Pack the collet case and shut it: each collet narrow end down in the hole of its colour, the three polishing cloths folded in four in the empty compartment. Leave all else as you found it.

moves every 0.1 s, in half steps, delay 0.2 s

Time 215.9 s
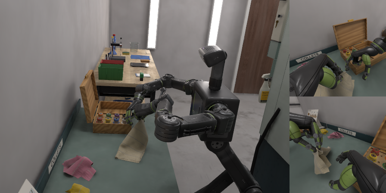C520 R498669603536579450416504445066t515506624i523587626m506587625r490541566l478539560e549633701 L503652585490587548599515494000t515468624i523454624m507454625r490457556l478459551e530614483

R499498490502496501500
hold
hold
hold
hold
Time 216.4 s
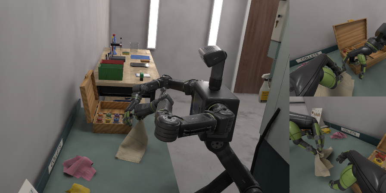C520 R497669601538579452418504442066t515506624i523587626m506587625r490541566l478539560e546633699 L503652585490587548599515494000t515468624i523454624m507454625r490457556l478459551e530614483

hold
hold
hold
hold
hold
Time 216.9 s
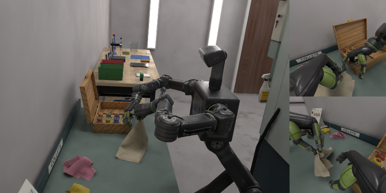C520 R497669601538579452418504442066t515506624i523587626m506587625r490541566l478539560e546633699 L503652585490587548599515494000t515468624i523454624m507454625r490457556l478459551e530614483

hold
hold
hold
hold
hold
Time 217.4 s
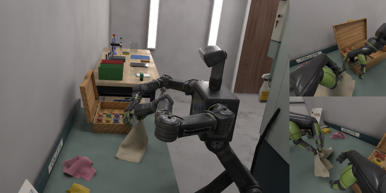C520 R497669601538579452418504442066t515506624i523587626m506587625r490541566l478539560e546633699 L503652585490587548599515494000t515468624i523454624m507454625r490457556l478459551e530614483

hold
hold
hold
hold
hold
